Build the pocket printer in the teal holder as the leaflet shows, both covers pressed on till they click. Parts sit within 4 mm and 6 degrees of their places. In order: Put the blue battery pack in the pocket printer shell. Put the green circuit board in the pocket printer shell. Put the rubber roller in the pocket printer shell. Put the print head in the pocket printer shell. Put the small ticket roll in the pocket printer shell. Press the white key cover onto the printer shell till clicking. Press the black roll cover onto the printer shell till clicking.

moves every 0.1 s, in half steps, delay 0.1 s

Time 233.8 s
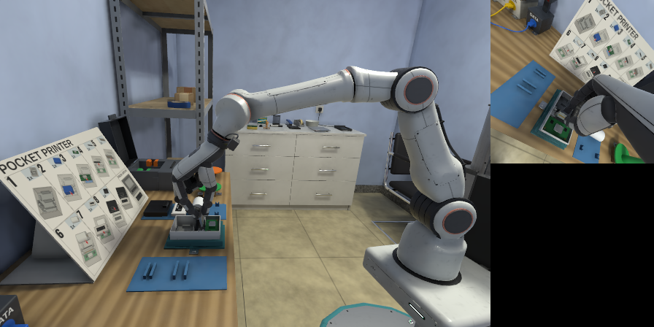C517 R472583411514599506401514496001t521554676i533576678m509576678r486560580l469560572e598498410

R502508499501502502500
R502506499501504502500
R500504500501506502500
R499500498500508500500
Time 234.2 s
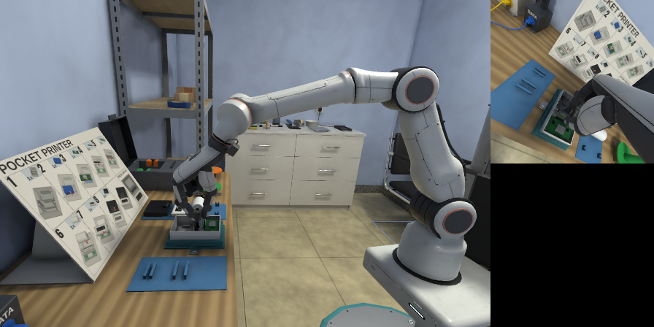C517 R472585410513599506401513499001t521554676i533576678m509576678r486560580l469560572e598498410

R499500498498504501500
R500500500497496503500
R503502501496492506500
R503502503497488508500
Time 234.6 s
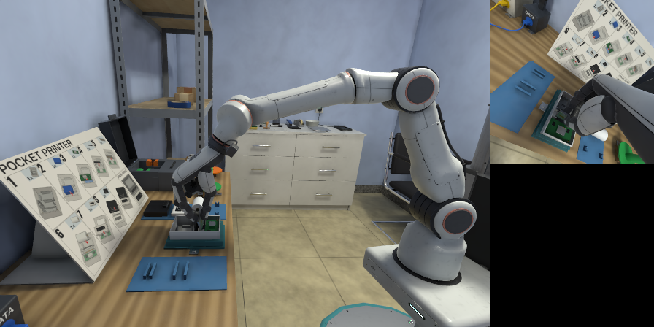C517 R472586410511599504401511498001t521554676i533575678m509576678r486560580l469560572e599497410

R506502504497490512500
R511504504496498515500
R514506503495502518500
R512508502495502518500
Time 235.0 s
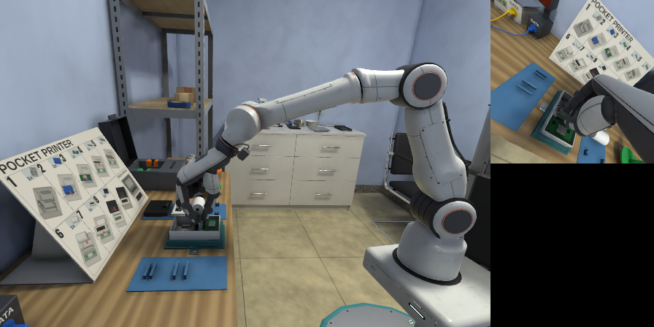C517 R473587411501600502400501494001t521554676i533576678m509576678r486560580l469560572e604495411

R510508502497502512500
R508508503498502510500
R507504501
hold
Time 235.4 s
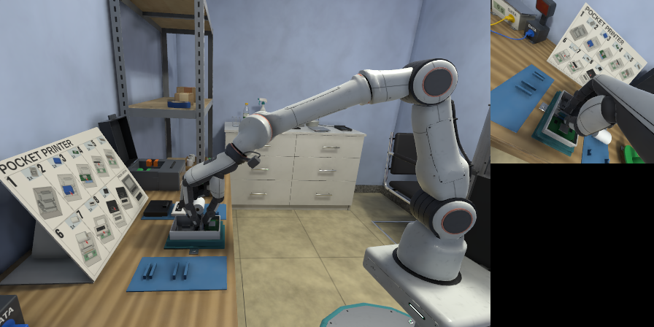C517 R474589411493600500400493495001t521554676i533576678m509576678r486560580l469560572e608493411

hold
hold
Rt501513496i499493497m499493497r500501499
R503498501t500505499i499497499m500497499
R503496501t500499500i500501500m500501500r500499500
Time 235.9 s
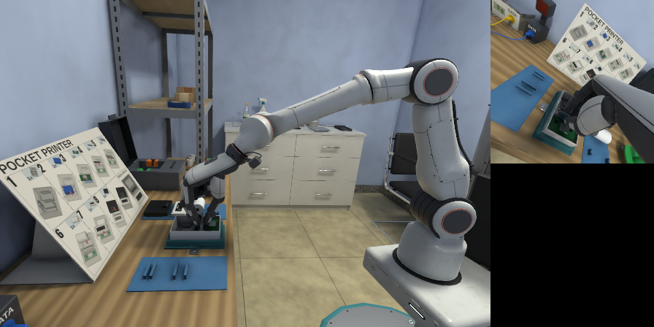C517 R474589411493600500400493495001t521554676i534576678m509576678r486561580l469560572e608493411

R503494501t500499500i500501500m500501500r500499500
R502490499t500498500i500502500m500502500
R502488499t500498500i500502500m500502500
R500484500t500496500i500505500m500505500r500500502l500499501
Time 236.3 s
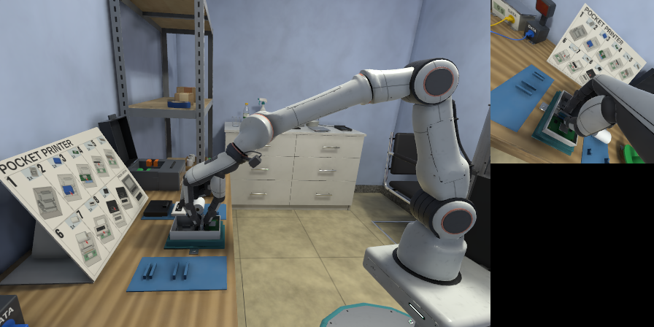C517 R474588411493600500400493495006t521551677i534578678m509579678r486560580l469560572e609493411

R501480502i500506500m500505500r500498506l501498505
R503470501t500499500r500499505
R503464501r500498509l501498507
R502460499l500500504
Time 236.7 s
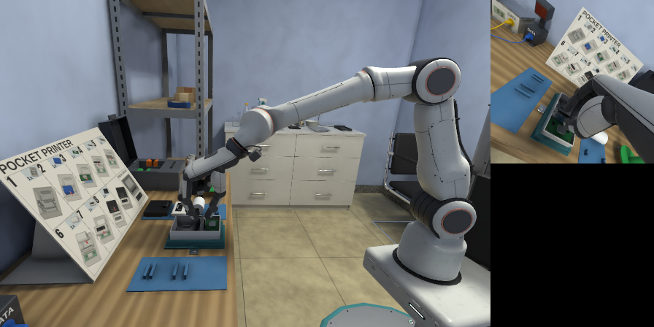C517 R474583411493600500400493495014t521549676i534584678m509584678r486558585l469558577e610492411

R500462500r500499506l500500504
R502476499r500500503
R503490501r500500502l501500502
Rl501499502
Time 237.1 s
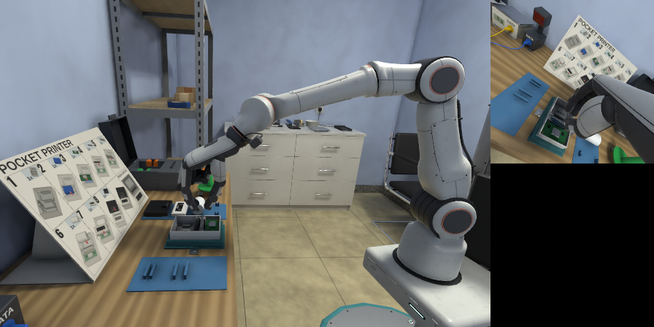C517 R474577411493600500400493495014t521549676i534584678m509584678r486557593l469557582e611492411

Rr500500501
hold
Rt500493502i500509502m499496496l500499501
Rt500474504i498530504m498482479
Rt500452502i495549502m499475453
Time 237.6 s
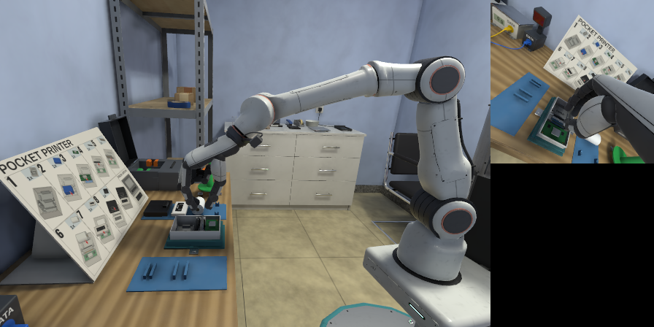C517 R474577411493600500400493495025t521540679i534596681m508576670r486557594l469556584e611492411

Rt500447497i490551496m500486442
Rt500461495i490533494m502499454
Rm501503476
hold
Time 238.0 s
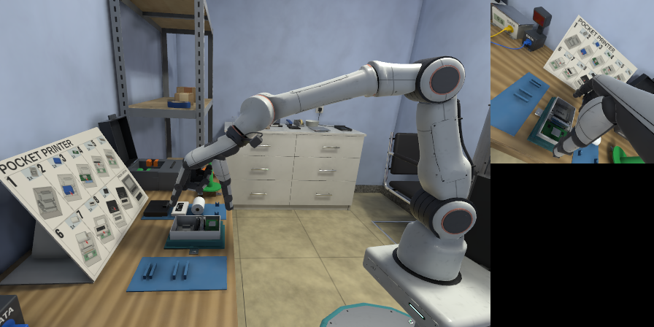C517 R474577411493600500400493495098t521486676i522647677m509563608r486557594l469555584e611492411

hold
hold
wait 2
R501498506497508499500t500510502i499489502
R501498513497518497500t500515502i499483502
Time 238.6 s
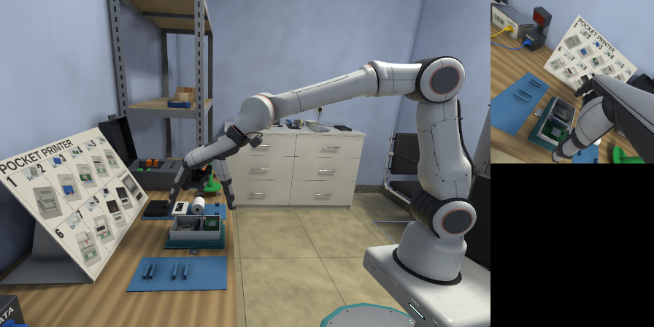C517 R474577411493600499400493498096t521487676i522645677m509562605r486557594l469555584e611492411

R500498520494526496500t500516501i499483501
R500498524491532495500t500511500i500488500
R499500529491534495500t500510500i500488500
R499498527494534496500t500511500i500494500
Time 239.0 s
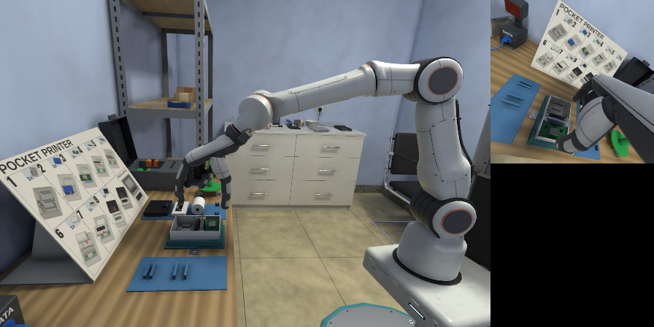C517 R473577416496600494402498520067t521505677i521625678m509562605r486557594l469555584e610492411

R500498526495536498500t500509500i500495500
R502498525494536501500t501500500i500497500l501500500
R503500527495536502500t501503500i501491500m500500497r500501497l501500498
R503500527495536502500t500502500i500498500m500500501r499500500l501500500
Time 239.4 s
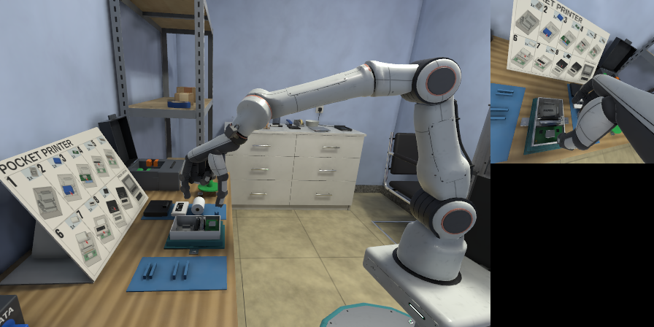C517 R473577422494599489411500546057t522511677i521618678m509562605r486557593l470556584e610493411

R503500527495536504500t499504500i500497500m500500501r499500500
R503498527496534506500t500501500i500503500r500500502
R503498527497534508500
R503498527496536511500
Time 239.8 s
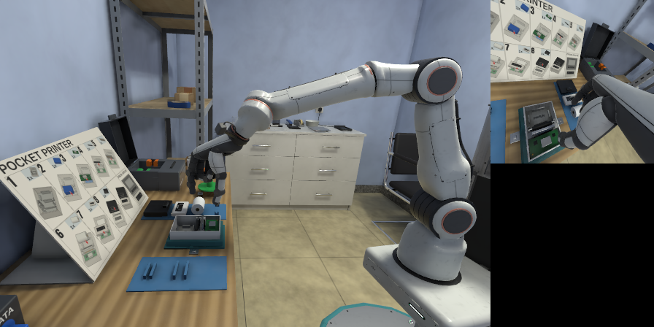C517 R473577427486598487427499568054t522514677i522617678m509562605r486557594l470555584e610492411

R505500526497536512500i500501500
R505500526495532513500
R505500526496532515500
R506500528496532517500
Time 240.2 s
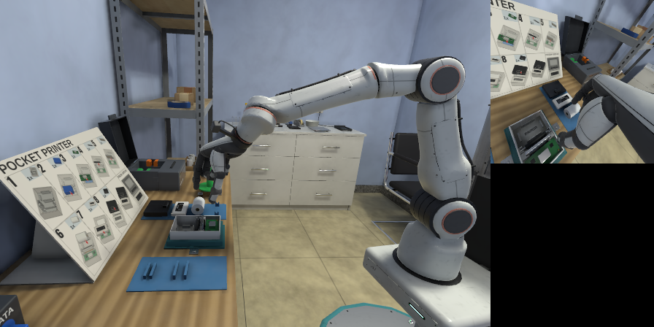C517 R473577433473595488447496585054t522514677i522618678m509562605r486557594l470555584e612492411

R505500526495530519500
R505500526494530520500
R505502526494530522500
R507502525495528524500
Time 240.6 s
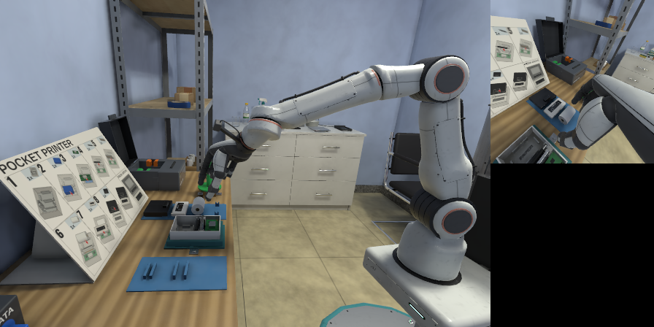C517 R473577439456589491468494595054t522514677i522618678m509562605r486557594l470555584e614491410

R507502525493526525500
R506500528492524527500
R506504528490524528500
R505508526490522528500
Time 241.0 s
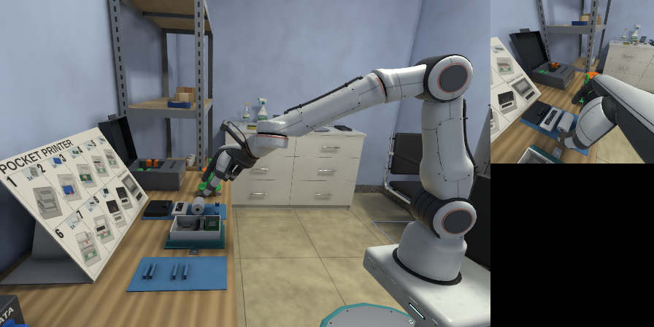C517 R473577445438578495487495599054t522514677i522618678m509562605r486557594l470555584e615491410

R504524520492516521500
R503538512495510513500
R502540505499506507500
R501532502
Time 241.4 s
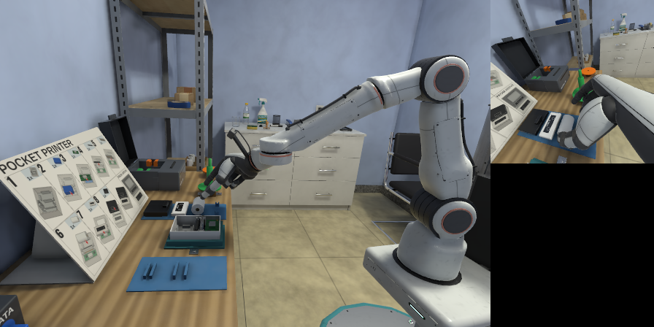C517 R472584449429571498496499600054t522514677i522618678m509562605r486557594l470555584e612492411

R503516501
R503504501
hold
hold
R488510497t500504500i500495500
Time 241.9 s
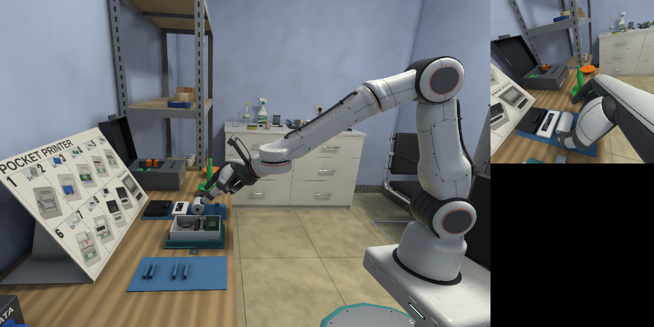C517 R473586449429571498496498600054t522514677i522618678m509562605r486557594l470555584e611492411

R474522496500502500500
R474524496t500504500i500495500
R482516499t500504500i500495500
R491510500i500495500
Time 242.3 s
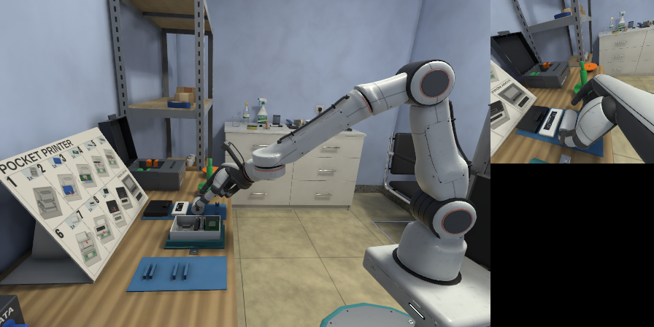C517 R468590448429571499497498600048t522518677i522613678m509562605r486557594l470555584e604495411

R494506501t500504500i500495500
Rt500504500i500495500
R500498500t500505500i500495500
R502498499t499505500i499495500
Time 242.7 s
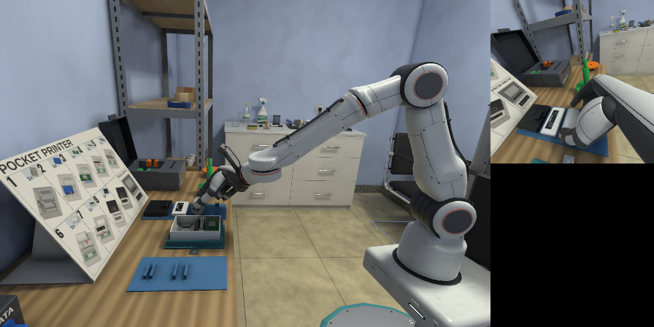C517 R466592448429571499497498600040t522523677i522606678m509562605r486557594l470555584e603495411

Rt499505500i499495500
Rt500506500i500495500
Rt500501500i500499500
Rt500504499i500496499m500500499r500500499
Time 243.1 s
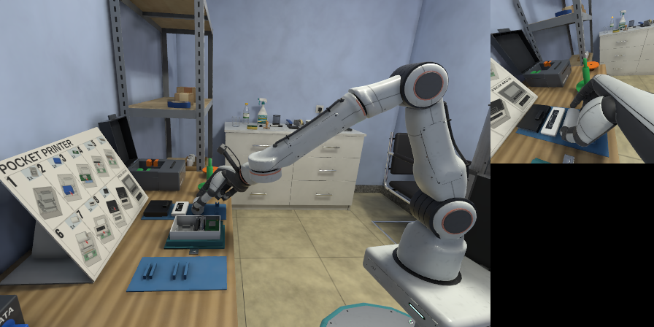C517 R466592448429571499497498600034t521527677i521603678m509562605r486557594l470555584e603495411

Rt500508498i501492498m500500496r500500496l500501497
Rt500511498i501489498m500500495l501500496
Rm500500495r500500496l501501496
R502494499m500500495r500500496l501501496
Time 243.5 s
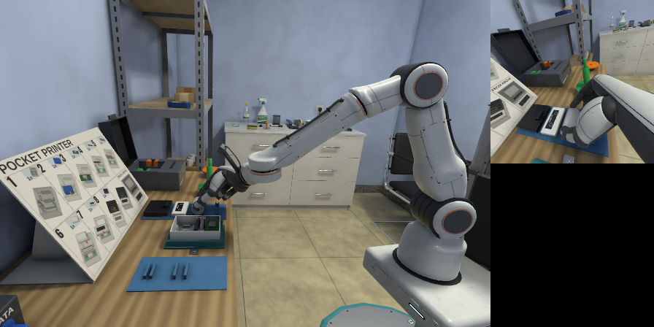C517 R466592448429571499497498600032t521528677i521602678m509562600r486557590l470556581e603495411

R502478499t501510499m500500496r500500496
R502456499m500500496r500501496l500501497
R502434490m500500496r500501496l500501497
R500426476497500499500m500500496r500501496l500501497
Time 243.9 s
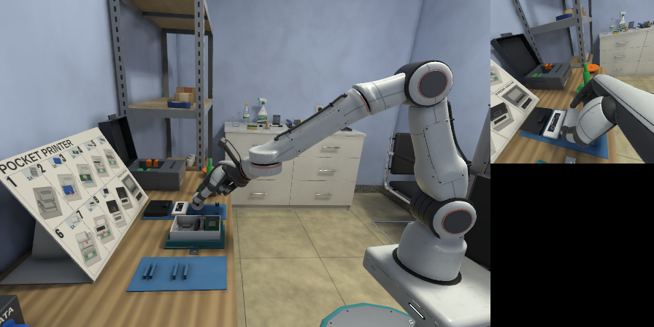C517 R466584447429571499497499600032t521528677i521602678m509562595r486558585l470558576e607494411

R498442446m500500496r499501496l500501497
R497472423496500500500
R496490410496500500500m500501497r499502498l500501498
R497498408496498500500
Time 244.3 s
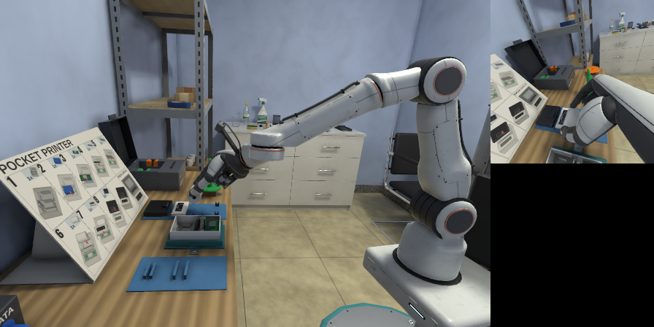C517 R466576432429571497497501600032t521528677i521602678m509562590r486559581l469559573e610493407

R497502408496498500500
R497504414493500499500m500501499r500502499
R496516432
R498524455
